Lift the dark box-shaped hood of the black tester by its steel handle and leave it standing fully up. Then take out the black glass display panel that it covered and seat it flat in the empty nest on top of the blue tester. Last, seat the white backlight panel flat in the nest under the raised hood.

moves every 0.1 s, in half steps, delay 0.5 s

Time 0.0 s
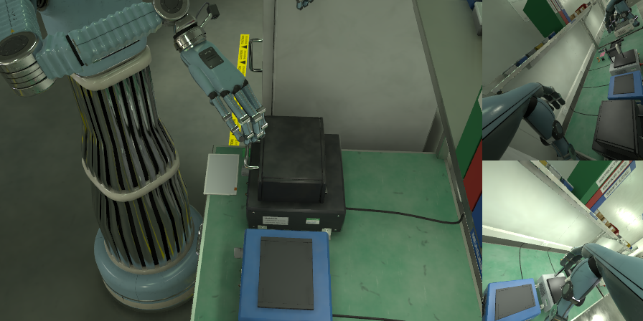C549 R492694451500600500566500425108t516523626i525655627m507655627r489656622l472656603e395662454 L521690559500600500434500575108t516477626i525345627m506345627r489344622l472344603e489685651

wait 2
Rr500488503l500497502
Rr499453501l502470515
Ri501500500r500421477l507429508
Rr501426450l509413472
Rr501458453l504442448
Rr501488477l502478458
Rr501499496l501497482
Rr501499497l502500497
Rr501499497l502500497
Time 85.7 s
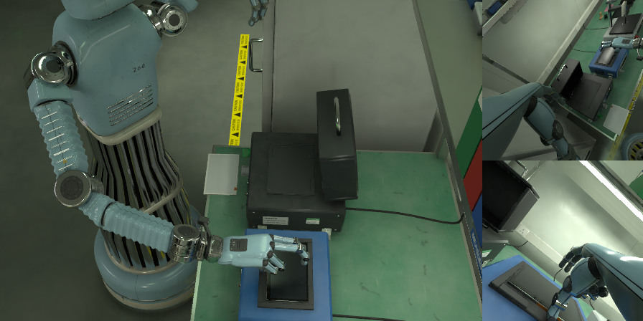C549 R518792426547588497588453495093t516534627i526645627m507644627r491563566l479560558e396761458 L489698558463591520420458544108t516477626i525345627m506345627r489344622l472344603e484678631

Rl501500501e510526519
Re512526521
R500500500500500500500e514524523
R496494501t500496501i500507500m500507500e505518514
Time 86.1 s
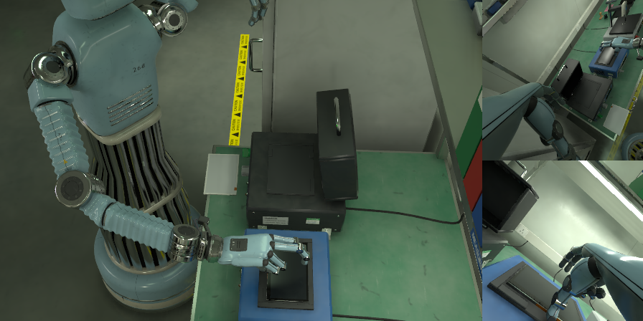C549 R518792426547588497588453495094t516534627i526645627m507645628r491563570l479561562e397763460 L489698558463591520420458544108t516477626i525345627m506345627r489344622l472344603e484678631

R487480501t500496500
R479468507t500494500
R473464518t500495499
R469474540500498503500
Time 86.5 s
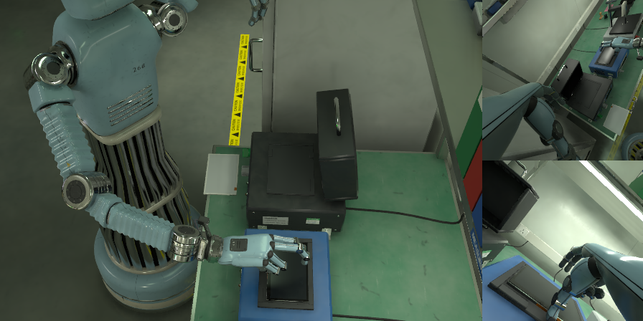C549 R518792426547588497588453495095t516533627i526645627m507645628r491563572l479560563e399768464 L489698558463591520420458544108t516477626i525345627m506345627r489344622l472344603e484678631

R466492569503498506500
R464504587501498507500
R465508597501498507500e453540520
R464510601501498507500
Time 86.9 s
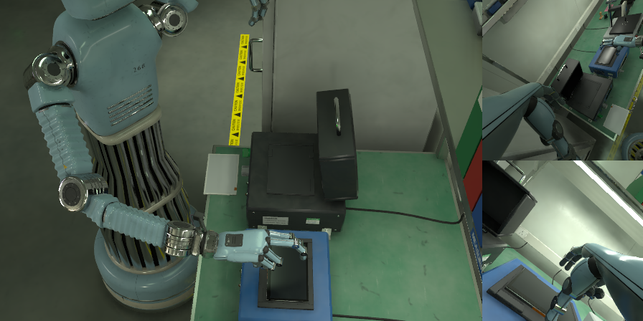C549 R513786428547588496588453494107t516528628i526652627m507652628r491563572l479560563e393769462 L489698558463591520421458544108t516477626i525345627m506345627r489344622l472344603e484678631

R463510600501498507500
R465508600503498509500
R464510598503498509500
R464510598500498508500
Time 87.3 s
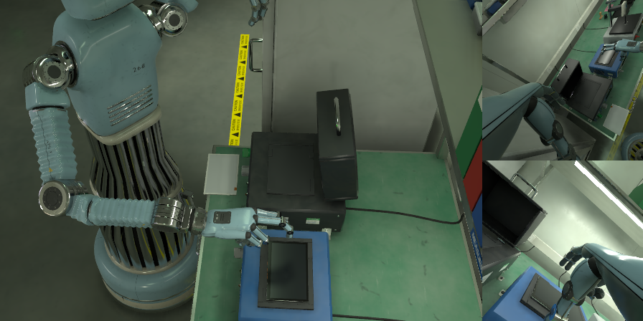C549 R505786446543590497590457495108t516526627i526652627m507652628r491563572l479560563e381775463 L489698558463591520421458544108t516477626i525345627m506345627r489344622l472344603e484678631

R464510601500498508500
R464510601503498509500
R464510598503498509500
R463510600501498510500
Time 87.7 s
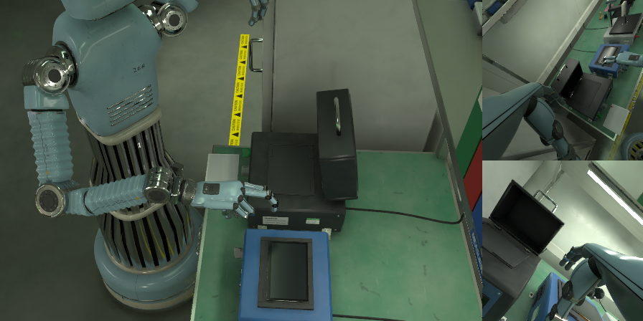C549 R498787465538592498592462495108t516526627i526652627m507652628r491563572l479560563e375783470 L489698558463591520421458544108t516477626i525345627m506345627r489344622l472344603e484678631

R464510601501498510500
R464512601500498508500
R464512601500498508500
R466522594501498510500
